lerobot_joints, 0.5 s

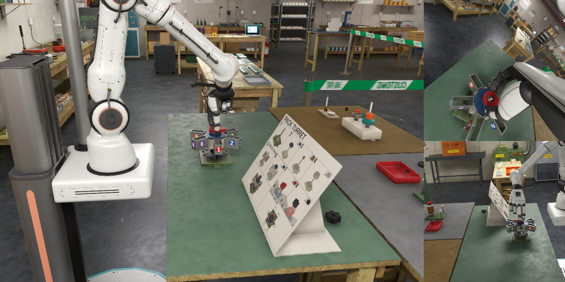R joints -17 3 126 34 58 -123, 432 251 1019, 3 1 -100, -1 100 1, 49, tips 20 30 177, 34 100 178, 9 101 178, -15 61 80, -31 60 72. Torso joints 569. Base. Camera 269 -1055 1489, 11 92 -38, 99 -11 1
{"j1.pos": -16.6, "j2.pos": 3.5, "j3.pos": 125.8, "j4.pos": 34.0, "j5.pos": 57.6, "j6.pos": -122.8, "grip.pos": 36, "thumb_x.pos": 20.5, "thumb_y.pos": 30.4, "thumb_z.pos": 176.8, "index_x.pos": 34.0, "index_y.pos": 100.1, "index_z.pos": 178.1, "middle_x.pos": 9.1, "middle_y.pos": 101.2, "middle_z.pos": 178.1, "ring_x.pos": -14.7, "ring_y.pos": 61.1, "ring_z.pos": 79.5, "little_x.pos": -31.3, "little_y.pos": 59.7, "little_z.pos": 72.1, "t1.pos": 569.3, "forward.pos": 0.0, "left.pos": 0.0, "turn_left.pos": 0.0}

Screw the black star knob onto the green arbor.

{"j1.pos": -12.2, "j2.pos": 4.0, "j3.pos": 118.9, "j4.pos": 32.3, "j5.pos": 53.0, "j6.pos": -105.1, "grip.pos": 51, "thumb_x.pos": 21.5, "thumb_y.pos": 20.4, "thumb_z.pos": 176.9, "index_x.pos": 34.0, "index_y.pos": 111.1, "index_z.pos": 178.1, "middle_x.pos": 9.1, "middle_y.pos": 112.2, "middle_z.pos": 178.1, "ring_x.pos": -14.4, "ring_y.pos": 57.2, "ring_z.pos": 88.8, "little_x.pos": -29.2, "little_y.pos": 54.0, "little_z.pos": 81.7, "t1.pos": 569.3, "forward.pos": 0.0, "left.pos": 0.0, "turn_left.pos": 0.0}
